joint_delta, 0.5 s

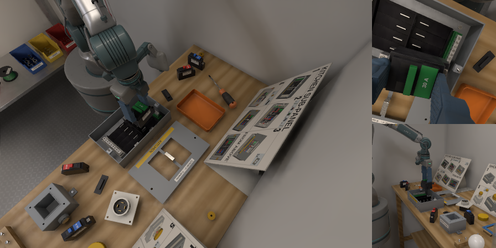R joints 14 6 117 6 58 -25, 434 -82 158, -1 9 -100, -13 99 9, 56. Torso joints 103. Base. Camera 781 -261 713, -30 34 -89, 76 65 -1

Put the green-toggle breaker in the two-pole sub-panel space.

R500500537504460541488 B500500500
